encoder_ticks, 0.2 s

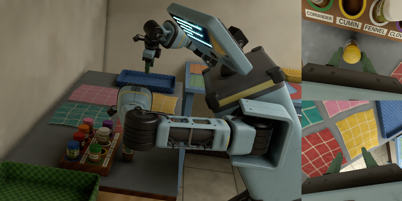R joints 157 70 -105 109 -91 115 -136, 449 -461 230, 2 -35 -94, -18 -92 34, 54. L joints 123 20 -92 106 -90 88 -95, 455 34 62, 2 0 -100, -1 -100 0, 50. Torso joints 338. Base. Camera 329 1273 720, 5 -93 -35, -99 -9 11
3832,2842,855,3285,1012,3353,496,54,3451,2276,1004,3252,1025,3053,968,50,338,0,0,2048

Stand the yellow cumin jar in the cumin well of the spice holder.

3832,2841,855,3285,1012,3353,496,54,3451,2276,1004,3252,1025,3053,968,46,338,0,0,2048
